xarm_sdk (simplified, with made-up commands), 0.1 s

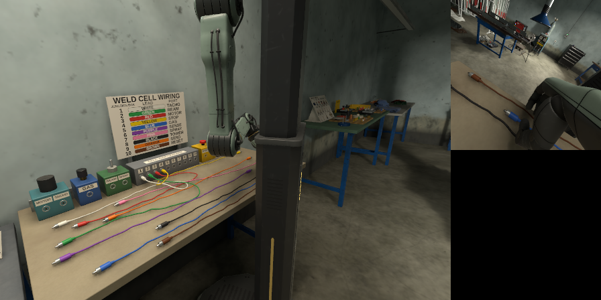R -24 -347 42, -3 -13 -99, -94 34 -1, 12, tips 22 35 129, 23 79 131, 8 52 89, -13 48 80. Base. Camera -198 664 458, 36 -88 -30, -93 -37 -3
arm.set_servo_cartesian([-24.1, -347.3, 41.9, -179.3, -7.4, -109.7])
arm.set_gripper_position(88)
arm.move_thumb(22.4, 34.6, 128.6)
arm.move_index(23.1, 78.6, 130.9)
arm.move_middle(7.7, 52.5, 89.3)
arm.move_ring(-13.4, 48.4, 79.6)
base.move(0.0, 0.0, 0.0)

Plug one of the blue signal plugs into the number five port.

arm.set_servo_cartesian([-25.5, -347.8, 40.1, -179.9, -7.9, -109.6])
arm.set_gripper_position(85)
arm.move_thumb(21.7, 33.9, 128.7)
arm.move_index(22.8, 78.4, 130.8)
arm.move_middle(7.4, 52.9, 89.0)
arm.move_ring(-13.4, 48.4, 79.7)
